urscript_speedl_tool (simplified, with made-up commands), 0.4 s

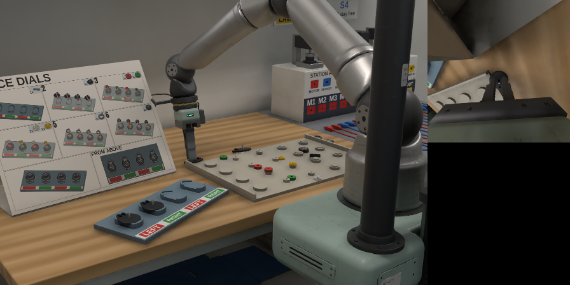R -59 482 1459, 12 98 -17, -23 20 95, 14. Base. Camera 507, 0 29 96, 100 0 0

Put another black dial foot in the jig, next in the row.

speedl(in_tool([0.001, 0.001, 0.004, 0.00, 0.00, 0.00]), a=5)
rq_move(223)
set_base([0.000, 0.000, 0.000])
